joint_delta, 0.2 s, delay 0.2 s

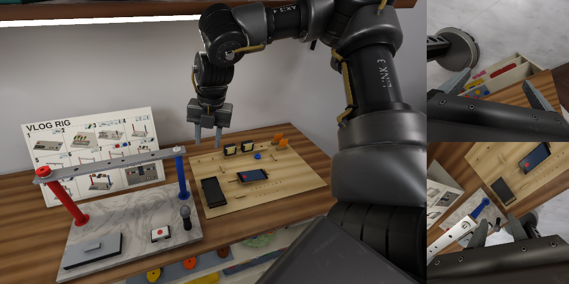R joints 136 44 -125 118 -70 25 27, 470 -313 275, 6 6 -100, -72 -68 -8, 43. L joints 144 64 -131 136 -82 22 92, 354 411 236, 0 0 -100, 89 46 0, 110. Torso joints 671. Base. Head -38 38. Camera 117 -54 619, 62 -49 -62, -62 -78 0

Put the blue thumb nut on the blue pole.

R467584419452499434366500 L498500499500501498501500 T501 B500500500
